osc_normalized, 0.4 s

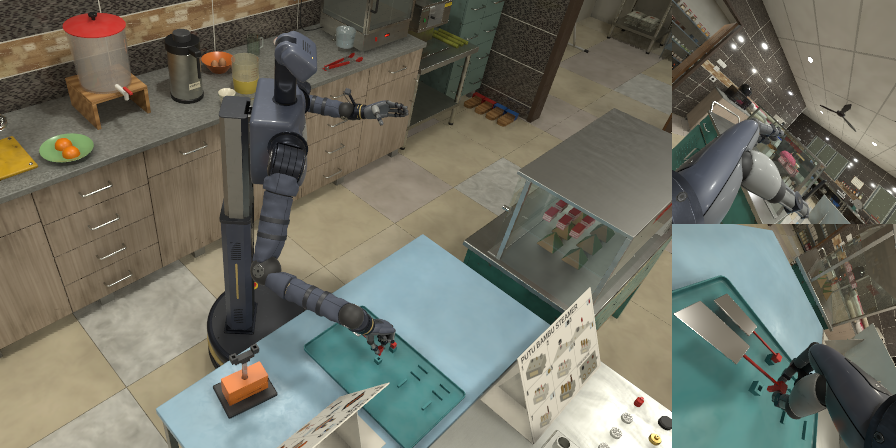R 396 -561 856, 23 -25 -94, 74 68 0, 4, tips 15 32 124, 16 57 126, 6 44 67, -10 41 59, -20 38 55. L 463 314 1170, 50 -86 8, -80 -50 -33, 96, tips 15 12 123, 21 -106 124, 4 -106 125, -13 -107 122, -28 -104 102. Base. Camera 116 -1612 2308, 7 74 -67, 100 -1 9

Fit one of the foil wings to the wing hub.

[0.001, 0.000, 0.163, 0.000, 0.000, 0.000, 1.00, 0.000, 0.000, 0.000, 0.000, 0.000, 0.000, 0.000, 0.000, 0.000, 0.000, 0.000, 0.000, 0.000, 0.000, 0.000, 0.000, 0.000, 0.000, 0.000, 0.000, 0.000, -1.00, 0.000, 0.000, 0.000, 0.000, 0.000, 0.000, 0.000, 0.000, 0.000, 0.000, 0.000, 0.000, 0.000, 0.000, 0.000, 0.000, 0.000, 0.000]
